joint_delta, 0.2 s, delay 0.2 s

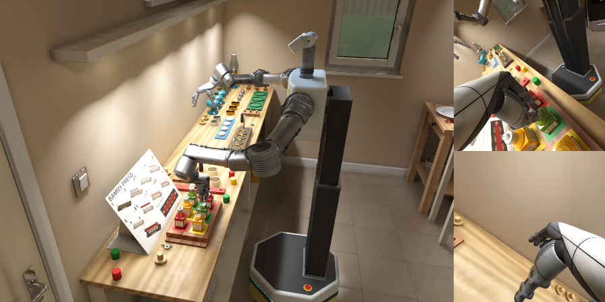R joints 47 60 -41 126 46 -88 64, 624 -253 1149, 0 0 -100, 100 0 0, 104, tips 9 -10 133, 25 112 135, 7 113 135, -11 113 131. L joints 24 85 -38 106 121 -71 -87, 446 439 989, 0 -1 -100, 22 98 0, 3, tips 16 -36 135, 26 -55 135, 6 -56 134, -11 -47 60. Torso joints 852. Base. Camera 76 1668 1915, 18 -86 -48, -98 -21 0

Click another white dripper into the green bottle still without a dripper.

R501501501503501498501500 L498505501511495506507504t500502500i500497500m500498500r500500500 B500500500
